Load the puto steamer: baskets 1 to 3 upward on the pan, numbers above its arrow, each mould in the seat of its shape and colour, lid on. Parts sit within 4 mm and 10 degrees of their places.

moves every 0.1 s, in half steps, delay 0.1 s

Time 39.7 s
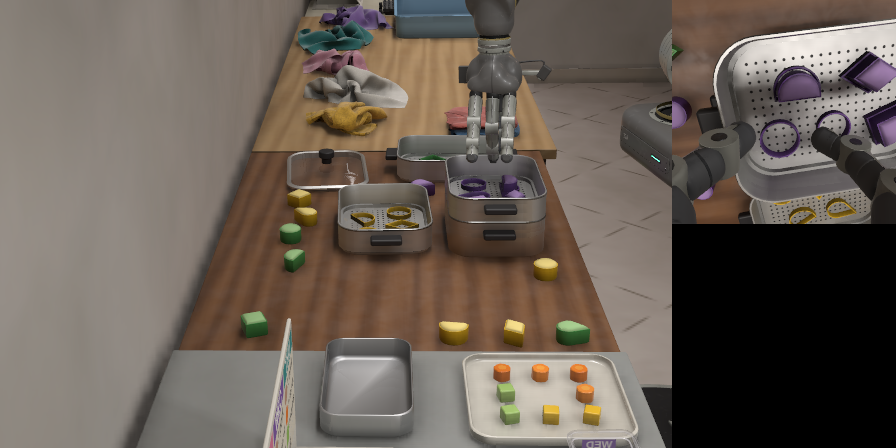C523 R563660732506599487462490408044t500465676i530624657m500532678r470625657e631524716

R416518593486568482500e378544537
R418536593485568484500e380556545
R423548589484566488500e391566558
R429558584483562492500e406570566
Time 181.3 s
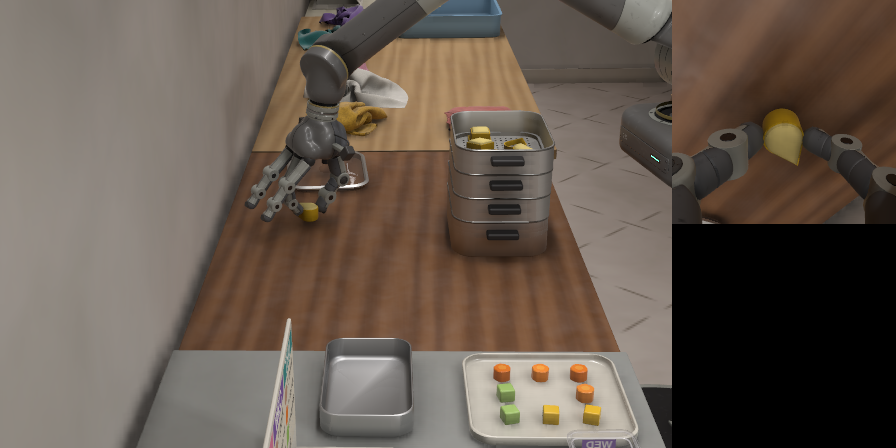C523 R484685724484599502416488447029t500472676i530608669m500525677r470608669e576564699

R574412493500532502500i500496502r500496502
R588412494500540502500i500498501
R592416493500542500500
R595420492500542500500
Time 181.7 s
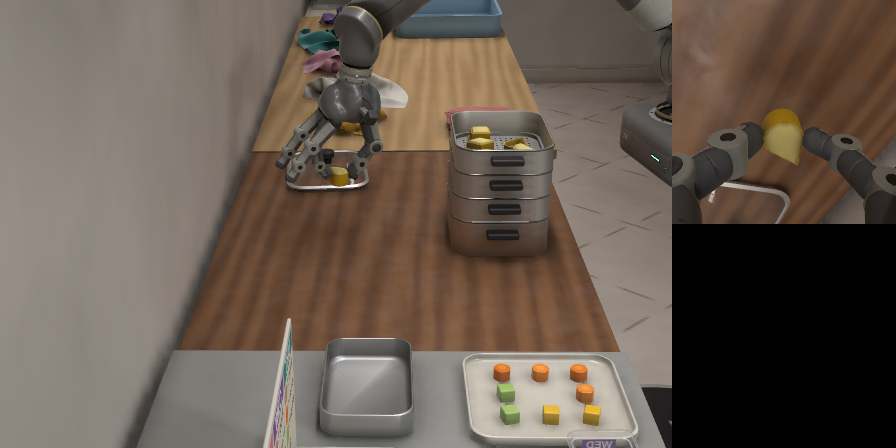C523 R505663722483598507404485477029t500472676i530605671m500525677r470604672e594545693

R599422491500544500500
R601422491500546500500
R596428492500544500500
R592438493500542500500
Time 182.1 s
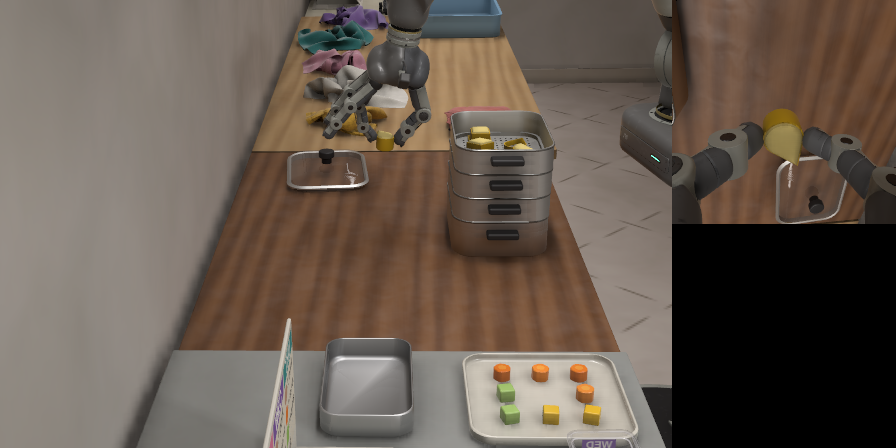C523 R527647721484598512402483510029t500472676i530605671m500525677r470604672e618531690

R588444492500540498500
R584452493502538499500e589466548
R578458494502536499500
R576462493502536499500
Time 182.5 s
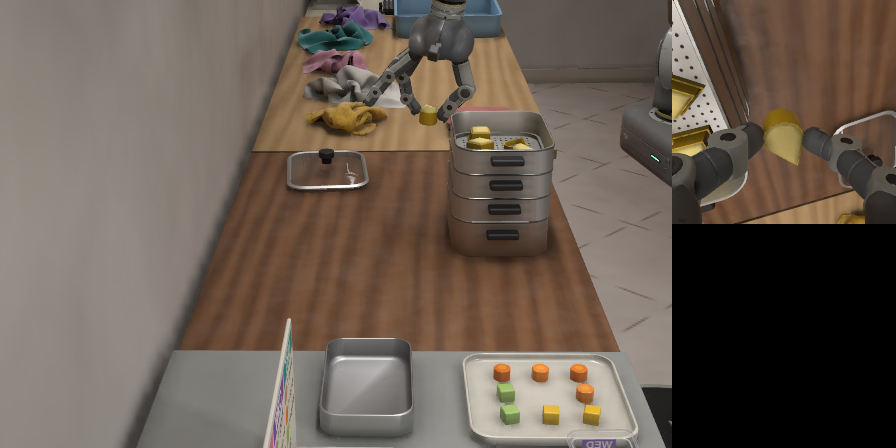C523 R543638719486598515408482534029t500472676i530605671m500525677r470604672e639523702

R580468494502536499500
R581470495502536500500e569498597
R585478496502540500500e566504576
R598496493504548501500
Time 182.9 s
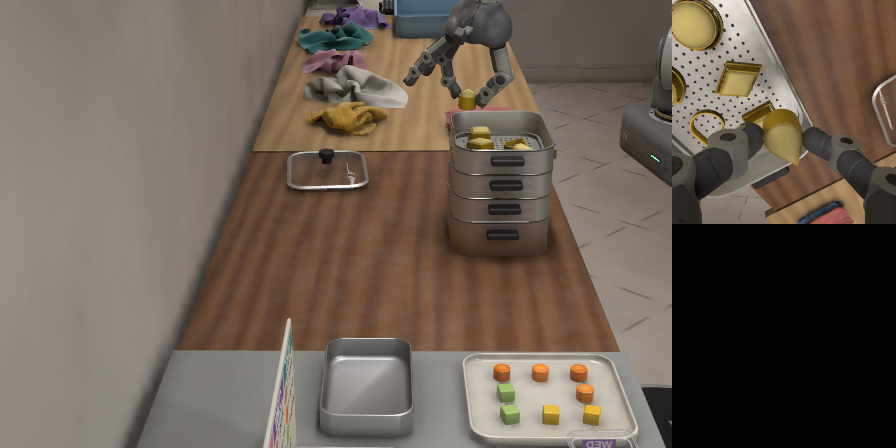C523 R561632718490598519422480559029t500472676i530605671m500525677r470604671e655522723

R599522491504546499500
R575554495502534499500
R544570496500520498500
R519558496500510498500
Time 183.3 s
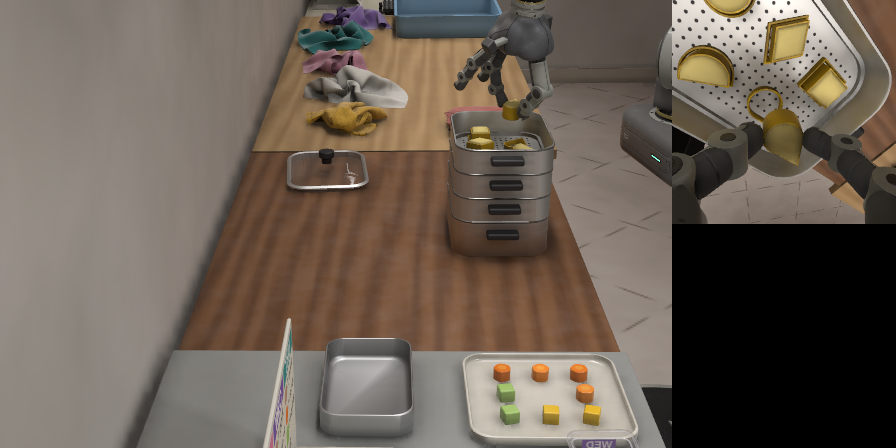C523 R578642716495597523440479577029t500472676i530605671m500525677r470604671e661523727

R506536499
hold
R500502500
hold
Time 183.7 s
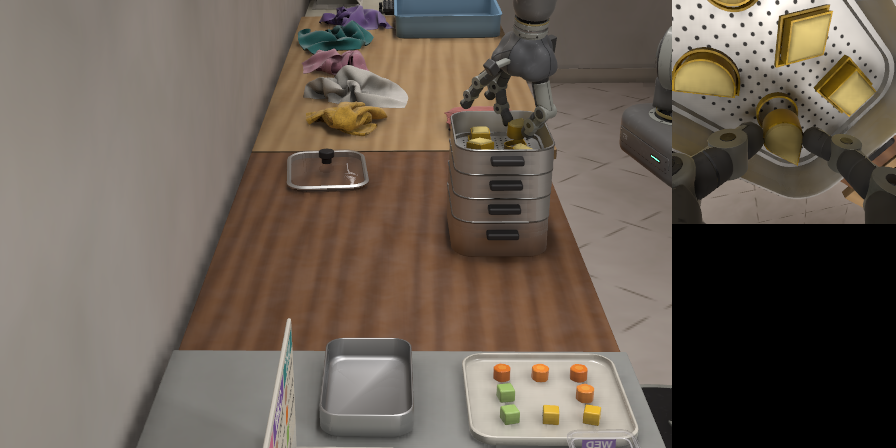C523 R579647716496597523441479578029t500472676i530605671m500525677r470604671e658522724

hold
R500510500
R500518500t500503499i500501499m500496499r500502499
R500520500t500502500i500503498m500497500r500504498
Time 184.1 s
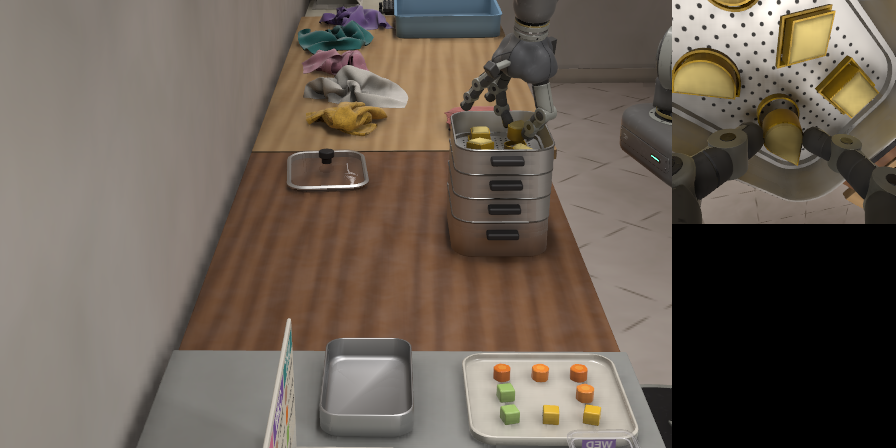C523 R579649716496597523441479578029t500472676i530605671m500525677r470604671e657522723

R500518500500500502500i500504497r500505497
R500512500i500505497m500497500r500505497
R500508500t500501499i500503498m500498499
R500506500t500501500i500499501m500499500r500499501
